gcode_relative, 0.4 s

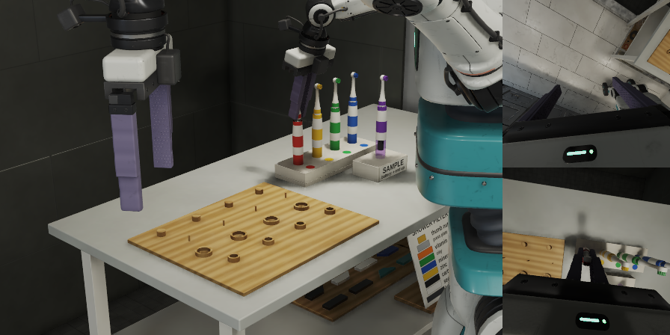R 403 -571 170, 22 -15 -97, -58 -82 0, 16. L 470 423 392, 0 0 -100, 0 -100 0, 128. Base. Camera 178 1340 769, 16 -92 -36, -99 -17 -2

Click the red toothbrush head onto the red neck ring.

T1 G91 G1 X0.2 Y0.4 Z-11.5 A0.0 B0.0 C0.0 S0.0
